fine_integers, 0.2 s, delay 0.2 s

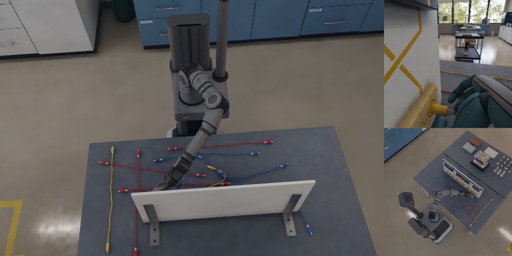R 669 -175 71, 70 -5 -71, -7 -100 0, 16, tips 14 19 90, 14 59 91, 6 36 64. Base. Camera 1232 -1 1574, -54 -1 -84, 4 100 -3
66883,-17515,7102,28775,-1050,11901,1552,1381,1947,9036,1402,5877,9141,552,3641,6392,0,0,0

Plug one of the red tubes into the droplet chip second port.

63551,-17592,10806,28785,-1036,11919,1550,1392,1990,9040,1403,5895,9148,546,3676,6315,0,0,0
